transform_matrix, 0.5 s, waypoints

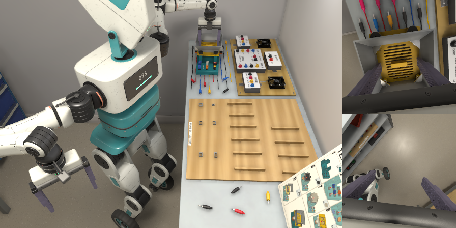R 219 -471 229, 0 0 -100, -40 -92 0, 128. L 57 719 101, 0 0 -100, 90 43 0, 97. Base. Camera 764 -648 993, -44 57 -69, 83 56 -6
right matrix: 0.917 -0.399 -0.001 0.219 -0.399 -0.917 0.004 -0.471 -0.002 -0.003 -1.000 0.229; gripper: 0.128
left matrix: -0.433 0.901 -0.001 0.057 0.901 0.433 0.004 0.719 0.004 0.001 -1.000 0.101; gripper: 0.097
base: 0.000 0.000 0.000

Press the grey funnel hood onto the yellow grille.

right matrix: 0.917 -0.399 -0.001 0.219 -0.399 -0.917 0.002 -0.470 -0.002 -0.002 -1.000 0.229
left matrix: -0.433 0.901 0.002 0.057 0.901 0.433 0.002 0.719 0.001 0.003 -1.000 0.085; gripper: 0.105
